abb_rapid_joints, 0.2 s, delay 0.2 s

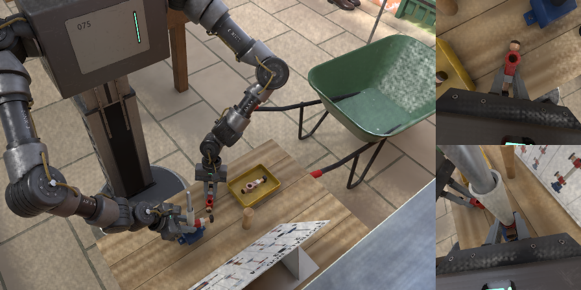R joints 67 15 -135 79 10 -5 -105, 498 -4 73, 21 70 -68, 96 -29 0, 27. L joints 60 26 -124 97 -20 -39 -78, 414 135 21, 28 -23 -93, -63 -77 0, 19. Torso joints 857. Base. Camera 996 -278 1169, -51 38 -77, 58 81 2
T_ROB_R: MoveAbsJ [66.8,15.2,-135.0,79.2,10.2,-4.7,-104.8], vmax, fine, tool0;
T_ROB_R: g_MoveTo 27.0;
T_ROB_L: MoveAbsJ [59.9,25.9,-123.8,97.0,-19.6,-39.1,-77.9], vmax, fine, tool0;
T_ROB_L: g_MoveTo 19.0;
Set_torso [857.3];
Set_base [0.0,0.0,0.0];

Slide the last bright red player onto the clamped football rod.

T_ROB_R: MoveAbsJ [65.4,15.2,-128.3,70.8,0.3,13.7,-117.6], vmax, fine, tool0;
T_ROB_R: g_MoveTo 0.0;
T_ROB_L: MoveAbsJ [59.9,25.9,-123.9,97.0,-19.6,-39.1,-77.9], vmax, fine, tool0;
T_ROB_L: g_MoveTo 0.0;
Set_base [0.1,0.0,0.0];
